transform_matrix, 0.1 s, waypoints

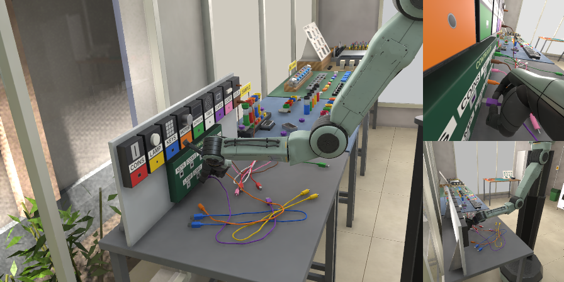R 494 -492 895, 29 -40 -87, -77 -63 3, 4, tips 21 39 128, 24 69 131, 8 55 75, -14 52 67. Base. Camera 831 767 1550, -26 -89 -36, -95 31 -8
matrix: 0.563 -0.774 0.290 0.494 -0.665 -0.633 -0.397 -0.492 0.490 0.031 -0.871 0.895; gripper: 0.004; thumb: 0.021 0.039 0.128; index: 0.024 0.069 0.131; middle: 0.008 0.055 0.075; ring: -0.014 0.052 0.067
base: 0.000 0.000 0.000

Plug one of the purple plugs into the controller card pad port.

matrix: 0.565 -0.772 0.291 0.498 -0.666 -0.635 -0.391 -0.495 0.487 0.027 -0.873 0.896; gripper: 0.000; thumb: 0.022 0.047 0.125; index: 0.026 0.061 0.126; middle: 0.008 0.054 0.075
